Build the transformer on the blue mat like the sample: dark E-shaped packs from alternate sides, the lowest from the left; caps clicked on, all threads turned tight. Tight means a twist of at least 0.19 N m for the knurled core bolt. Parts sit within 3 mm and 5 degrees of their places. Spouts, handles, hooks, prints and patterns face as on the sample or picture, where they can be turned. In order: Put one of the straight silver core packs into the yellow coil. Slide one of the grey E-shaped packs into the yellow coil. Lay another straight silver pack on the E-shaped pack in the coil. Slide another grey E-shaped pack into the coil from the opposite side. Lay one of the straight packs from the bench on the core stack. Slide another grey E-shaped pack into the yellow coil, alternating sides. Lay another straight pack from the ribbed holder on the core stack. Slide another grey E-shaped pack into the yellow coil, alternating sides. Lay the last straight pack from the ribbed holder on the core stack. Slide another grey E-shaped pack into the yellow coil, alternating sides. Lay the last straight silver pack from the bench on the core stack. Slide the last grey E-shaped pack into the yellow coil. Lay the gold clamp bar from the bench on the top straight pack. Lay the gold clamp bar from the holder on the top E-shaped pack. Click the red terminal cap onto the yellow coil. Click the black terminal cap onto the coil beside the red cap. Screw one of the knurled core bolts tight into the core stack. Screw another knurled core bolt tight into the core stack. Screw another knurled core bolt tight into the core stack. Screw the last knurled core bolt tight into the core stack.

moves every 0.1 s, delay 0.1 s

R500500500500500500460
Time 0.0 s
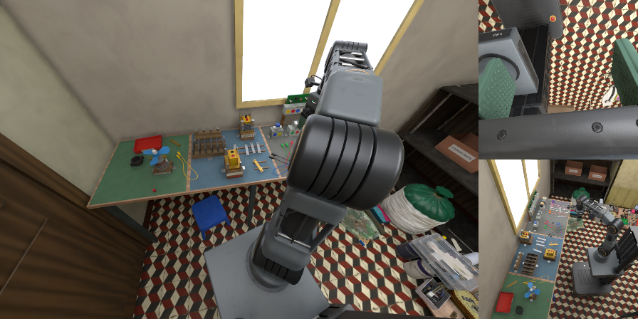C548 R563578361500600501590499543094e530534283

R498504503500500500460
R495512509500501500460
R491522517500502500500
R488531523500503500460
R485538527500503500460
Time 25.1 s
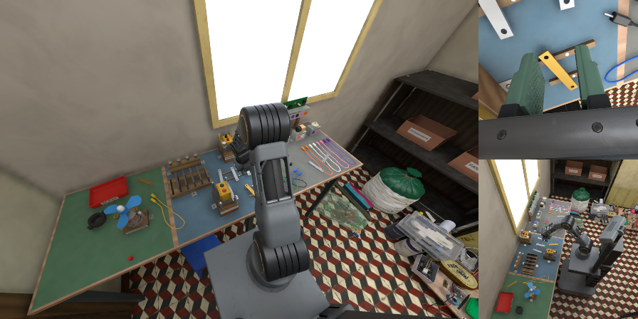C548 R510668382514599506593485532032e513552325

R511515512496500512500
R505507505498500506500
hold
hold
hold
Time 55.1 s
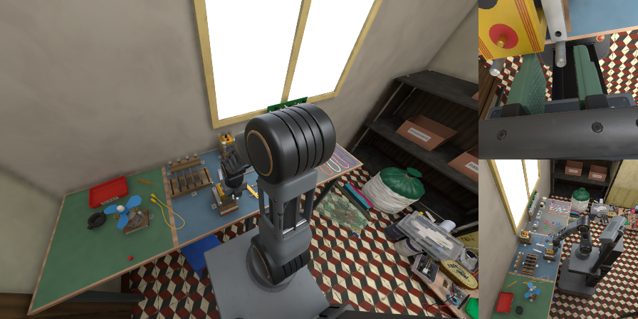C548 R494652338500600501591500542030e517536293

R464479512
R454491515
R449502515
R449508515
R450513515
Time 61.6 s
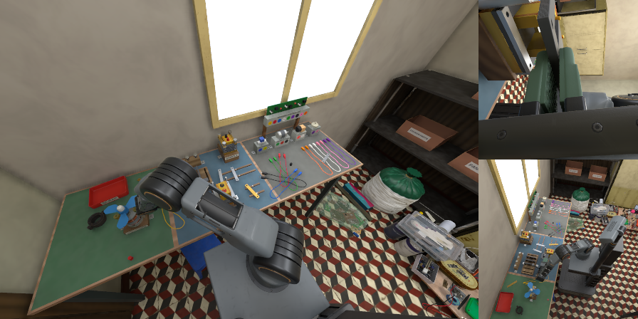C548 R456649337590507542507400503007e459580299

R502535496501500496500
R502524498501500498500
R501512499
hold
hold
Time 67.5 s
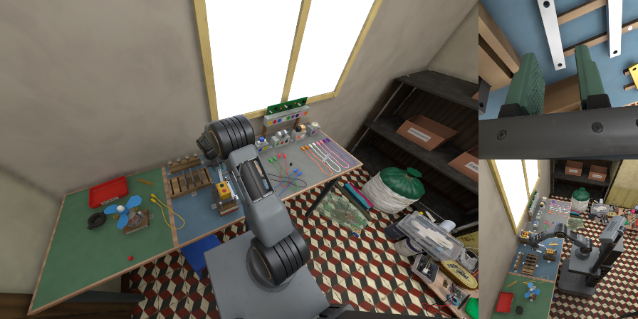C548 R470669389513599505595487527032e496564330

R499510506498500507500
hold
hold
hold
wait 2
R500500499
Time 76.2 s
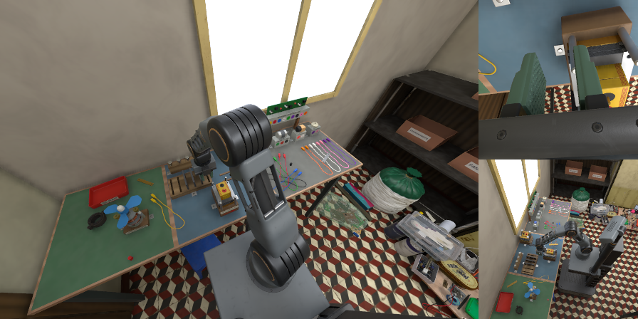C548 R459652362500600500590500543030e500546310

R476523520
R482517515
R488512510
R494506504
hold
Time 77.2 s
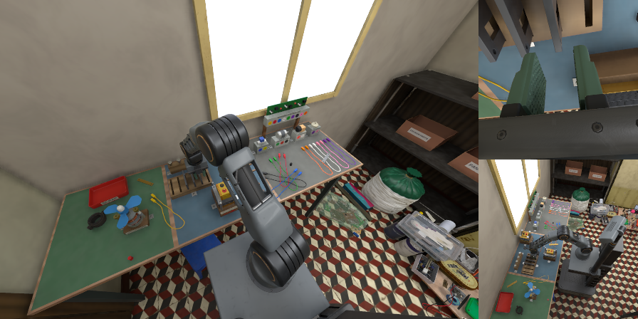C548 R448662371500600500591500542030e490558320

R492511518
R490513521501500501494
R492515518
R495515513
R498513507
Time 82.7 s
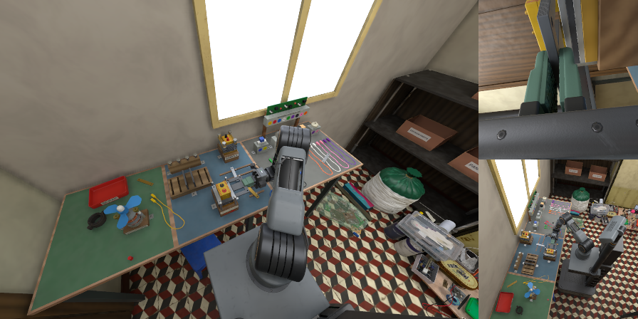C548 R503662357409500458500600499007e542583347

R490500495
R489499495
R487499494
R486499494
R486500494
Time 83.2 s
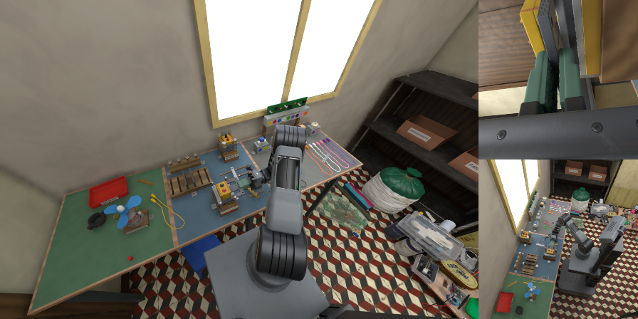C548 R497662354410500457500600499007e537582347

R487500494
R490500495
R493500497
hold
hold
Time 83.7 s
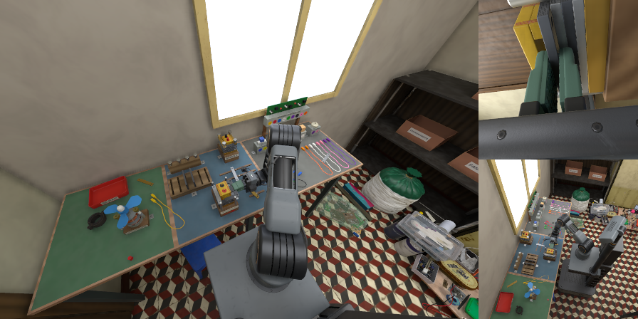C548 R492662351410500457500600500007e534581348

R500500500
hold
R500500500499500500506
hold
hold
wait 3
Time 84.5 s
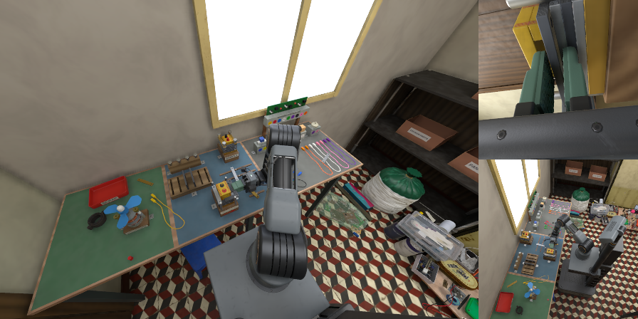C548 R491662351410499457500600499013e534582348

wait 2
R506500503
R512499505
R511495504
R504491502
R497492499
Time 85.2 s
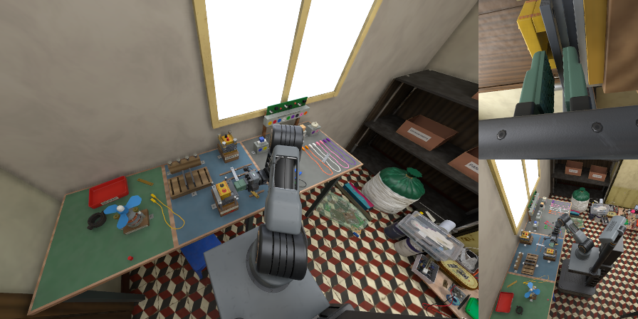C548 R495661353410499457500600499013e536582347

R493496497
R491498496
R491499496
R494500498
R497500499
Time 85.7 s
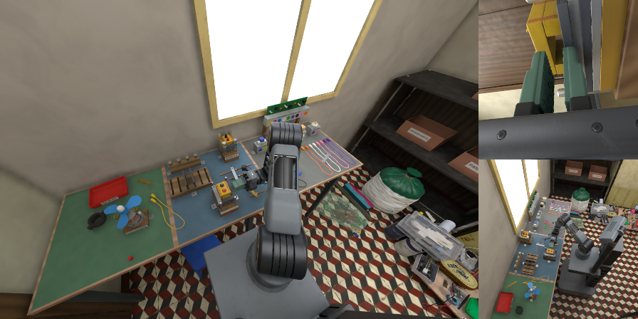C548 R492659351410499457500600499013e534579346

hold
hold
hold
R506498504501500497519
R511495508503500493500
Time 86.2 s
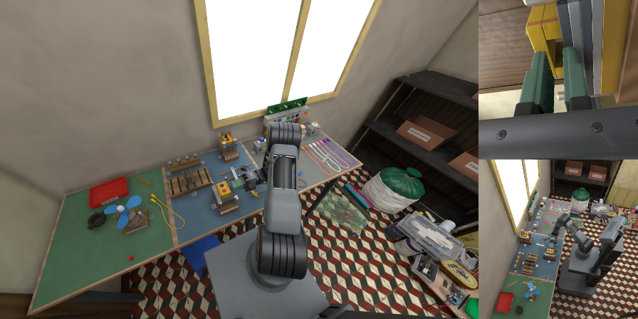C548 R491659351410500457500600499013e534579346

R509496513507501485500
R504498515510501476500
R501500516512501471500
R501502516512500470500
R501508516512500471500
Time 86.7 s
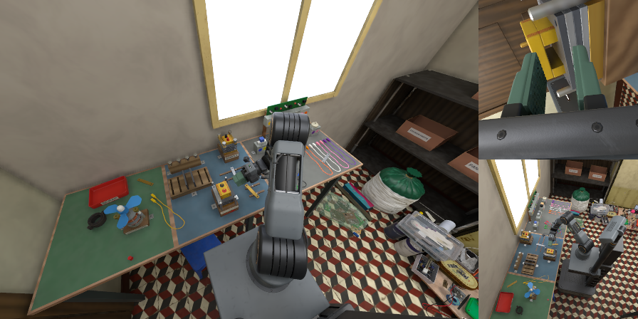C548 R494658359416539462537592515032e533566339

R501513516512501471500
R502516517512501471500
R503517517513501470500
R504518517513501470500
R504517516512501470500
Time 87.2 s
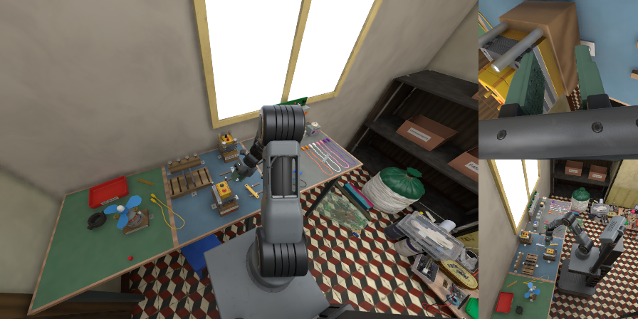C548 R495665368450584478578555532032e524555330

R504516517512500471500
R504515517512500472500
R503512514510501476500
R502508511508501483500
R502504506504500491500
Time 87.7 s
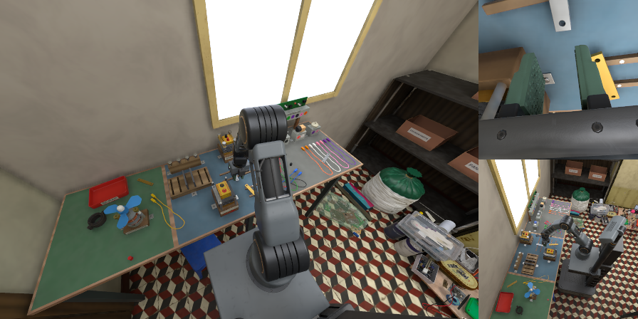C548 R497673376495600498593506537032e513555328

hold
R500500500500500499500
hold
hold
R501508499500501500493
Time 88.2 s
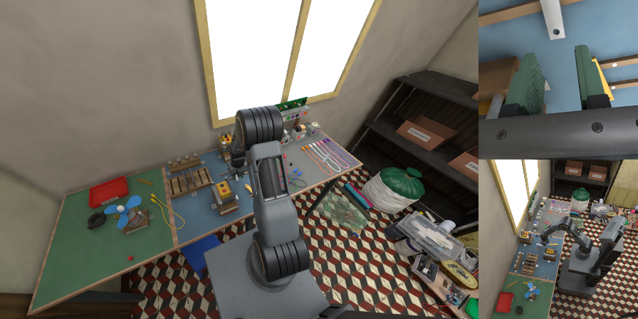C548 R497673377500600500593500537032e511556328

R500516499
R500521499500500500500
R500522500
R500519500
R500513500
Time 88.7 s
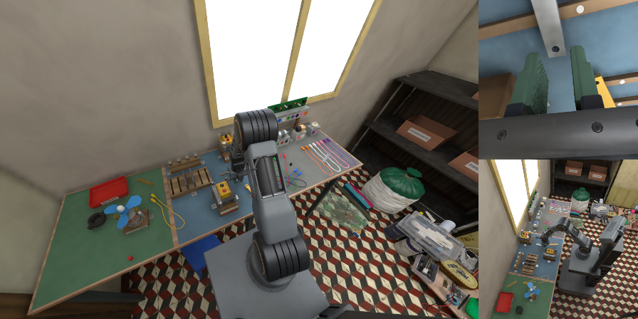C548 R497682377500600500593500537025e510560333

R500506500
hold
R500500500
hold
R500500500500500500494
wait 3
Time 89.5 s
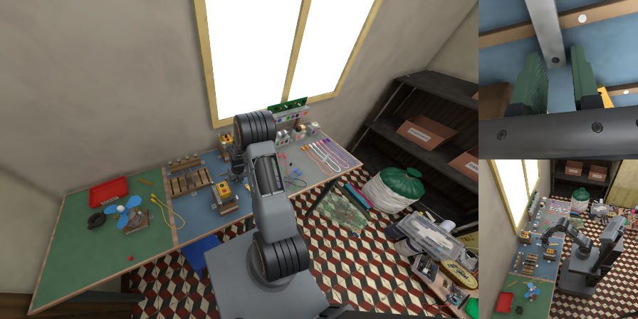C548 R497685377500600500593500537025e509563334

R500500500500500500494
hold
R500500500500500500494
hold
R500500500500500500494
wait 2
R500492500
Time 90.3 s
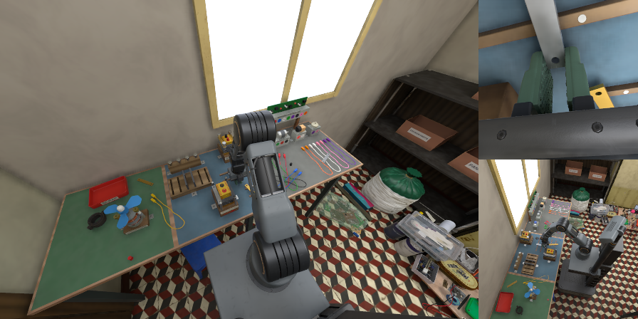C548 R497685377500600500593500537016e509563334

R500482499
R500469498
R499460495
R499457485500499500500
R498458474
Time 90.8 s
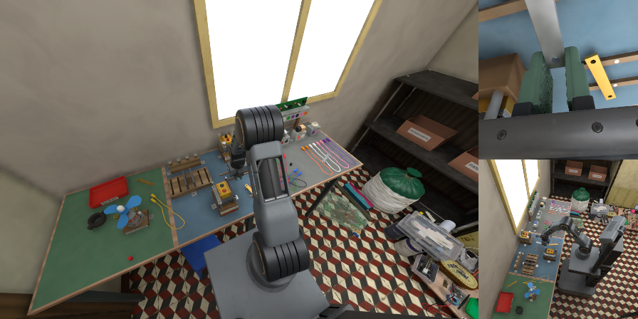C548 R497671375500600500593500537016e511555327

R498461467500499500500
R498465463500498500500
R497472459
R497479455499498500500
R497487454499498500500
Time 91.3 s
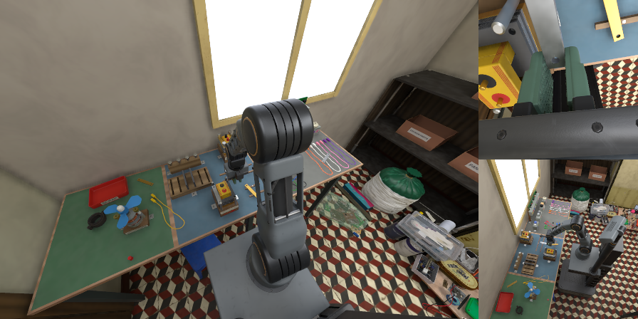C548 R496653356500600501592500539016e515540305

R497493457500498500500
R498499467
R499502478
R499503489
hold
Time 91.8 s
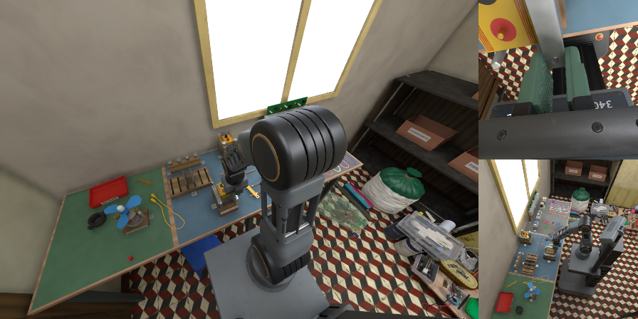C548 R495651338500600501591500542016e519535290

hold
hold
R500504501500499500500
R500509500
R500511500
R500511500500500501500
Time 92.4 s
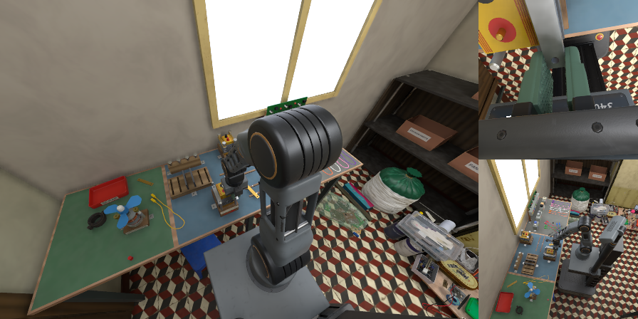C548 R495653338500600500591500542016e518535292

R499513500
R499515500
R500512500
R500508500
R500504499
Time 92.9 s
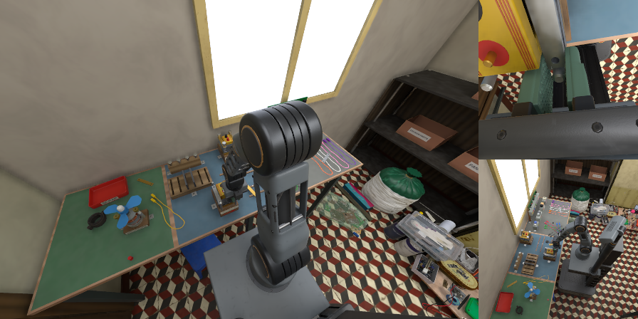C548 R495660338499600500591501542016e515538298

hold
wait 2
R500500500500500500510
R500500500500500500505
hold
hold
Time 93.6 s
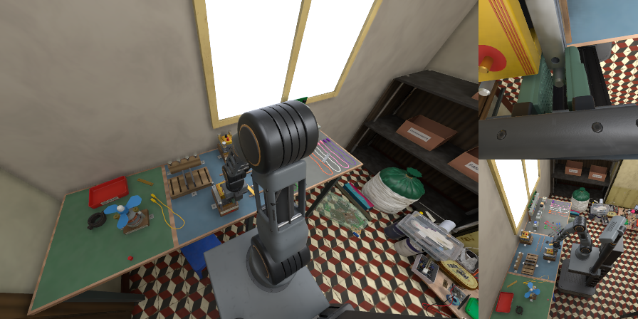C548 R495661338499600500591500542016e514538299

hold
hold
hold
hold
R500492500500500500509
R499481501
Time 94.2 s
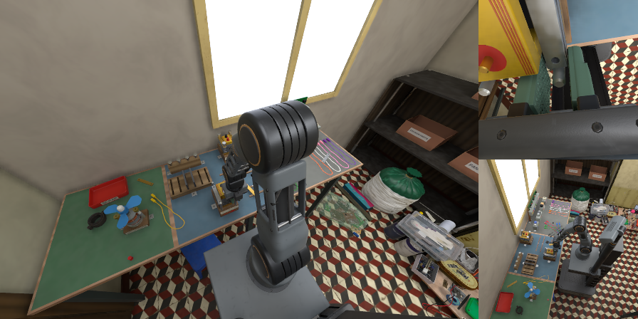C548 R495660338499600500591501542021e515537298

R499470501
R495465502
R480471508
R463482515
R454493519
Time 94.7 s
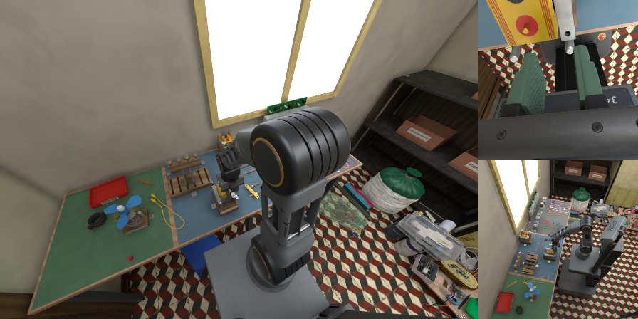C548 R489646340499600500591500542030e519535289

R451501520
R451507520
R451513520
R453517519
R454519519
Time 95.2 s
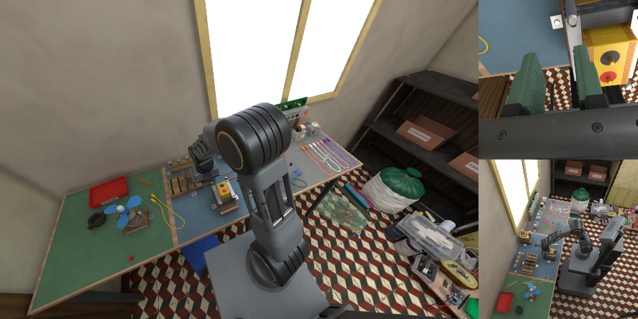C548 R463648350500600500591500542030e506540301

R454520519
R454520519
R456520518
R460518516501499501500
R469514512
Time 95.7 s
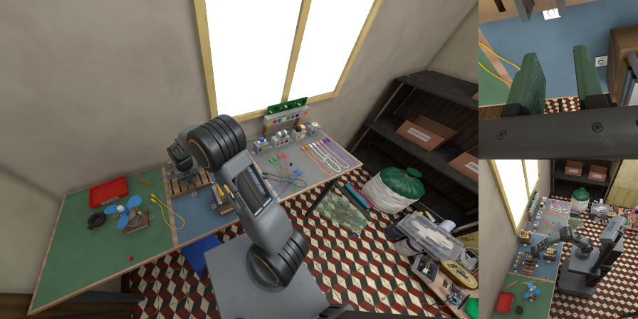C548 R439658359500600500591500542030e488554312

R479509509
R490505505
hold
R500501500500500500500
hold
hold
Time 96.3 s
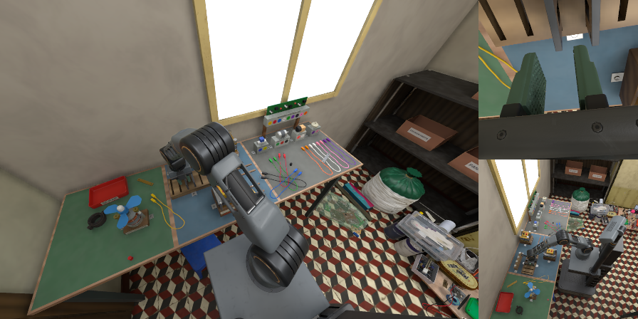C548 R431661362499600500590500543030e482561316

R498503506500500500494
R495506512
R492511519
R490513522500501500494
R492515519
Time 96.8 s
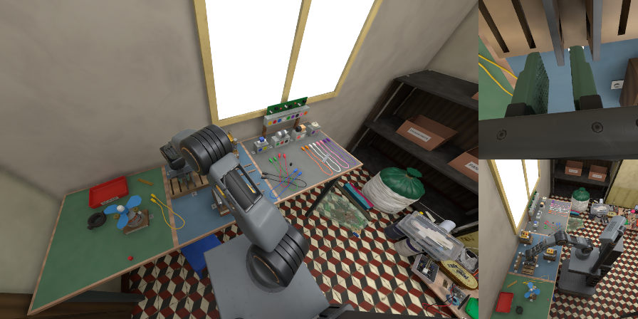C548 R429664366500600500590500543024e480565319

R494515513
R497514506
R499511502
R500506500
hold
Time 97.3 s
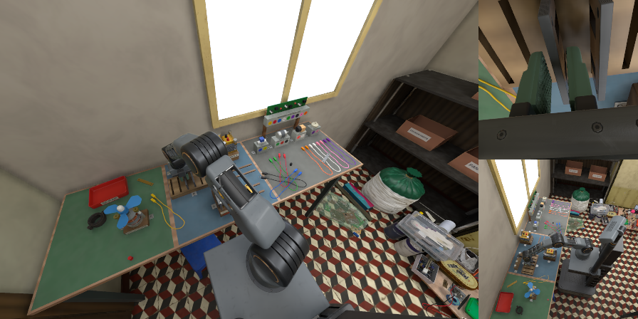C548 R426672372500600500591500542018e477574324

hold
R501500500500500500494
hold
R500500500
hold
R500500500500500500496
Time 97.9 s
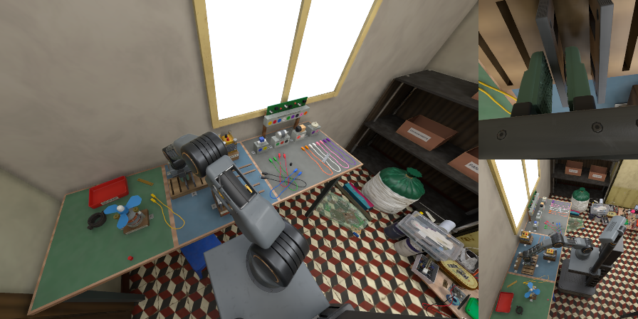C548 R426672372500600500591500542012e477574324

hold
R500500500500500500497
hold
hold
hold
R500491500
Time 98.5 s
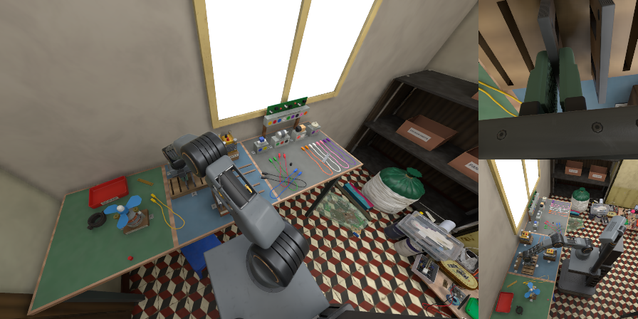C548 R426672372500600500591500542007e477574324

R501481499
R503467496502500496500
R506459493505500490500
R512456488508500483504
R517461483509500479500
